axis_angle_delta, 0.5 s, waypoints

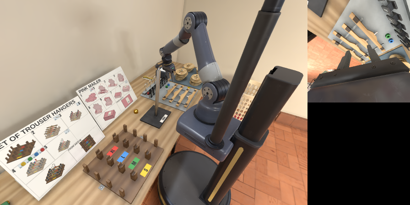R 492 -178 191, -18 -19 -96, 96 -23 -14, 52. Base. Camera -173 708 776, 55 -58 -60, -71 -71 4

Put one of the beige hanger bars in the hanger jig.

position: 1.1 -3.9 -5.0; rotation: -0.17 -0.02 -0.98 34.2; gripper: 4.1
base: 0.0 0.0 0.0
